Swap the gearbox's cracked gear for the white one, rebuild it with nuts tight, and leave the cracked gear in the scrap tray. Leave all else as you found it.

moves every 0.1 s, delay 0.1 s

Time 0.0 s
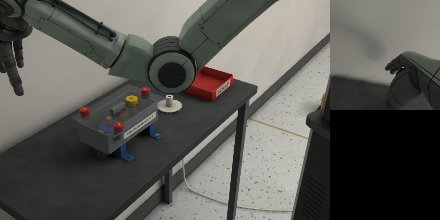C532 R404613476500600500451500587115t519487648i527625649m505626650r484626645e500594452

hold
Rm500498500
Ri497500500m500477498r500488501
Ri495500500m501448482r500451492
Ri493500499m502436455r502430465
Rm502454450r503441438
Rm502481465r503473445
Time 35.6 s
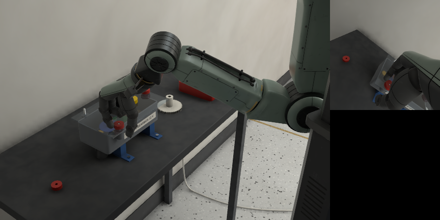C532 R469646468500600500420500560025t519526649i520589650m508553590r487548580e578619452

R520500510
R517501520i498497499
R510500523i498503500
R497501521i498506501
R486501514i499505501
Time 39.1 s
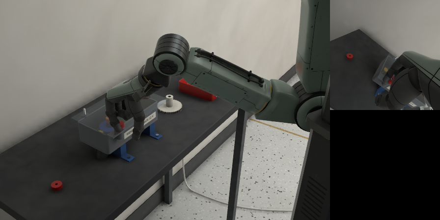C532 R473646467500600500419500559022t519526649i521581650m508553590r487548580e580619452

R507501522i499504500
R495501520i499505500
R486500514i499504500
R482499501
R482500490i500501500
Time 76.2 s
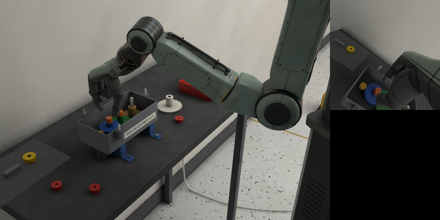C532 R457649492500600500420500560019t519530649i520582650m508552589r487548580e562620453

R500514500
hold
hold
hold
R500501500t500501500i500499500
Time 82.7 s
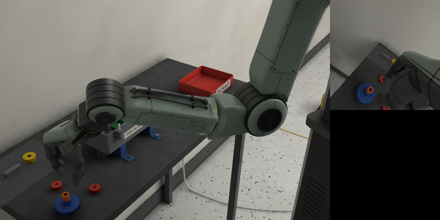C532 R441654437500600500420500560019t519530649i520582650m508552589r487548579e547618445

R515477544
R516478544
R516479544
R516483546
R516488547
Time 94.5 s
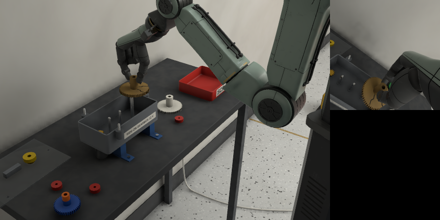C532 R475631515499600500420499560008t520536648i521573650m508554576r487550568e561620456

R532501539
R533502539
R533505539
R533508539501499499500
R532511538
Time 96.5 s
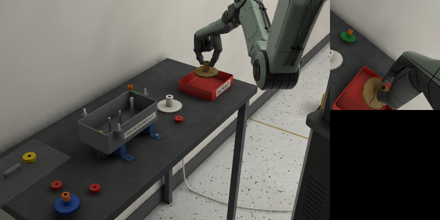C532 R533654583500600500418500558008t520536648i521573650m508554576r487551567e566614486

R500501500
R500509500
R500518500
R500525500
R500527500
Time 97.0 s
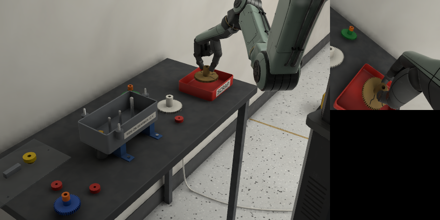C532 R533661583500600500418500558008t520536648i521573650m508554576r487551567e566615485

R500521500
R500512500
R500505499
R500501499
hold
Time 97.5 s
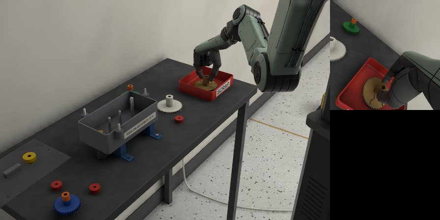C532 R533668583500600500418500558008t520536648i521573650m508554576r487551567e566615484

hold
Rt501507499i501494498
Rt500501500i500499500
Rt500499500i500501500
hold
Rt500499500i500501500
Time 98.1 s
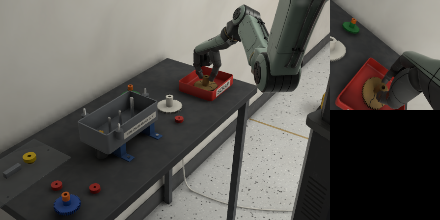C532 R533668583500600500418500558011t519534649i521575651m508554576r487551567e566615484

hold
Rt500495500i499505500m500500501r500500501
Rt500492500i499509500m500501504r500498506
Rt500492500i499509499m500500506r500499506
Rt500496500m500499509r500499507
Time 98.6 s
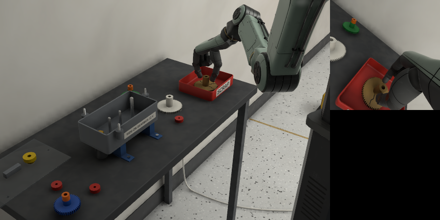C532 R533668583500600500418500558023t519527649i520583650m508554580r487550572e566615484

Rt501500500r500499506
Rt500501500m500500503r500499505
R500495500m500500503r500499503
R499486500
R493482493r500500501
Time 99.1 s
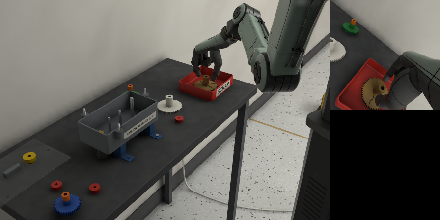C532 R533666583500600500418500558024t519526649i520586650m508553587r487548579e566615484

R483485482m499500502
R473492472500501500500
R466498466500502500500m500500501
R463501462500502500500
R463502461
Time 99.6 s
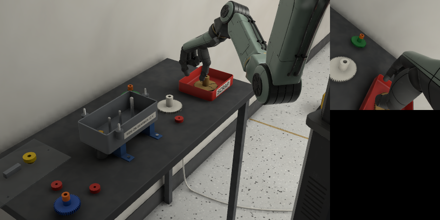C532 R520661570500600500420500559024t519526649i520586650m508553589r487549580e564617474

R463502462500501500500
R465502464499502500500
R471502471
R481504481
R490504490500500501500
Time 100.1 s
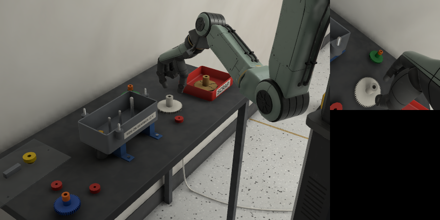C532 R501662551501600500421501562024t519527649i520586650m508553589r487549580e564620460

R497502496
hold
hold
hold
R500507500t500504500i500498500
R500514500t500505500i500497500
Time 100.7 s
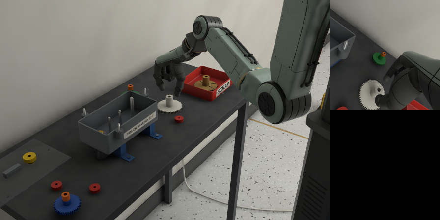C532 R500663549500600500421500562024t519527649i520586650m508553589r487549580e564620458

R500514500t500505500i500497500
R500511500t500504500i500496500
R500506499t500504500
Rt500504500i500496500
R500500500t500504500i500496500
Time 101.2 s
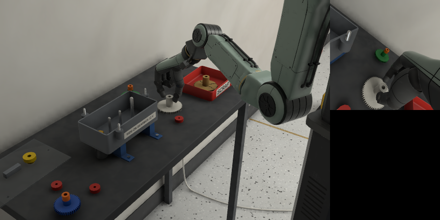C532 R500669549500600500421500562015t520533649i520581650m508553589r487549580e565620458

Rt500504500i500496500
Rt500499500i501496500
Ri501496500
Ri501496500
R500499500t500503500i500499500
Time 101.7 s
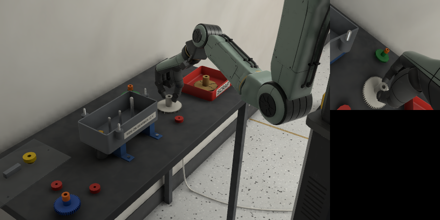C532 R500669549500600500421500562010t520535649i521576650m508553589r487549580e565620458

R500492499t500508498i500495498m500500498r500500498
R499483498t501513497i501491497m500499496r500500496
R496472495t501512497i501489497
R493464491t501512497i502489497m500500496r500500496
R491458488m500500496r500500497
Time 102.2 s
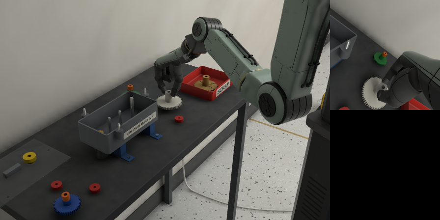C532 R499659548500600501421500562006t520538648i521574650m508552586r487549576e564620458

R489456486499499500500m500500496r500500497
R488455484m500500496r500501497
R486458481
R480469473m500500496r500501497
R474481465
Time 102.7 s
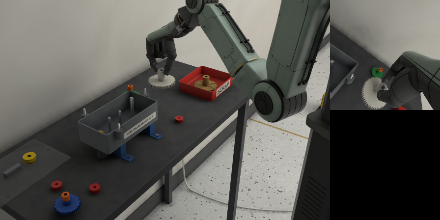C532 R493638540500600500421500561006t519538648i521574650m508552580r487550571e562619461

R472491461500499500500m500501497r500501497
R471498461
R473502463
R476502467499499501500
R482501475
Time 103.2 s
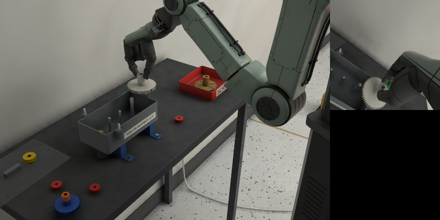C532 R478633519501600501421500561006t519538648i521574650m508553576r487551568e561620457

R488500484
R494500493
R498500498
hold
hold
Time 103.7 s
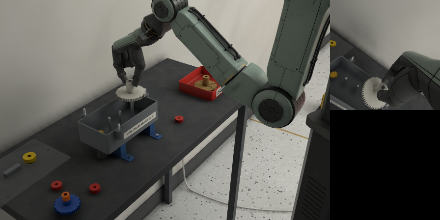C532 R472634511500600500420500560007t519538648i521574650m508553576r487551568e561620456

R501502500
R502504500
R501504500
R500504500
R500506500
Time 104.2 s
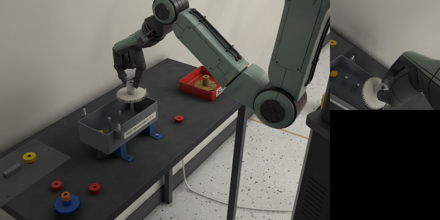C532 R472635511500600500420500560007t519538648i521574650m508553576r487551568e562620456

R500506500
hold
R501501500
hold
hold
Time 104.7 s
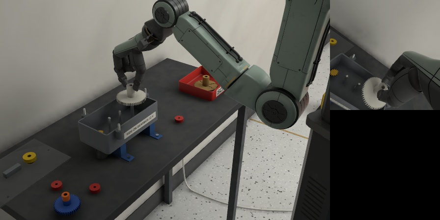C532 R472637511500600500420500560007t519538648i521574650m508553576r487551568e563620455

R500505500
R500512499
R500518499
R500522500
R500524500
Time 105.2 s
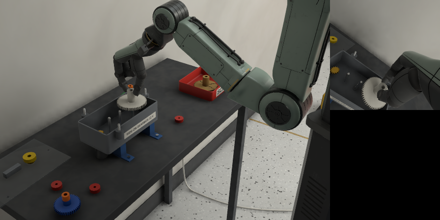C532 R472642511500600500420500560007t519538648i521574650m508553576r487551568e565620454

R501523500
R500518500
R500513500
R501509500
R500505500
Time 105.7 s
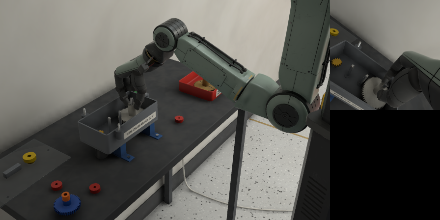C532 R472654511500600500420500560007t519538648i521574650m508553576r487551568e569620451

R500502500
hold
hold
R500500500t501509498i501491498r500501500
Rt500503499i500497499
Rt500499500i500501500r500499500
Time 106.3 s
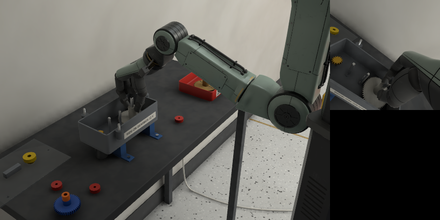C532 R472655511500600500420500560007t519538649i521574650m508553576r487551568e569620451

Rr500499500
Rt500499500i500501500
Rt500499500i500501500
Rt500497500i500503500
Rt500493500i499507500m500499504r500499503
Rm500500507r500499506
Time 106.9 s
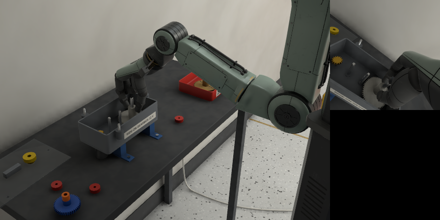C532 R472655511500600500420500560011t519535649i521577650m508553576r487551568e569620451

Ri499504500m500500507r500498509
Rm500500507r500499507
Rm500500503r500499505
R500498500m499500503r500500503
R500492500m499500503
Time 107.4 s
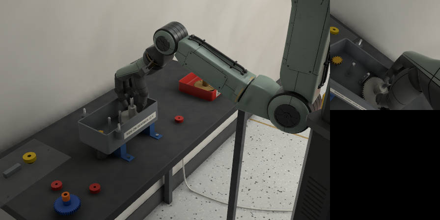C532 R472655511500600500420500560020t519529649i520584650m508553586r487548578e569620451

R500484500
R500476500m500500502
R500472501
R499473507
R498477515m500500501
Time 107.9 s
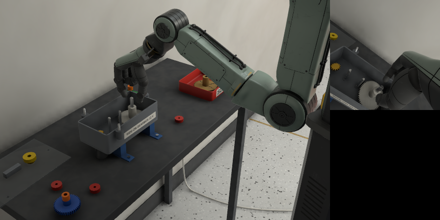C532 R472645511499600500420499560020t519529649i520584650m508552589r487548579e566620453

R496487529
R495497542
R494501548
R494502549500499500500
R494506548
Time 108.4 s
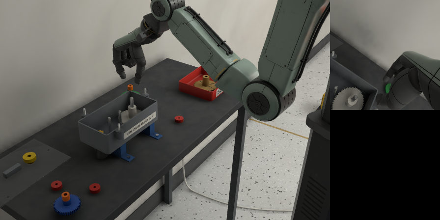C532 R470639532500600499420500560020t519529649i520584650m508552590r487548579e553618466

R495512546
R496522541
R496530536501500500500
R496533531
R496532526
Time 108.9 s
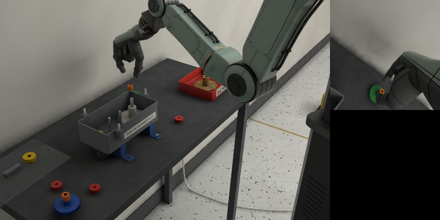C532 R468648553500600499419501559020t519529649i520584650m508552590r487548579e547615477

R498525518
R499517510
R499508504
hold
hold
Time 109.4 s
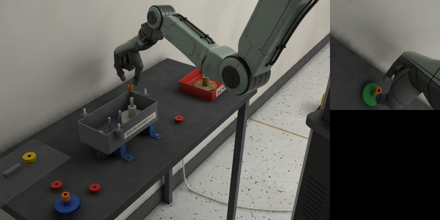C532 R466660562500600499419501559020t519529649i520584650m508552590r487548579e545613481

hold
hold
R500510500t500503500i500497500
R501520500t500505500i500495500
R501521499
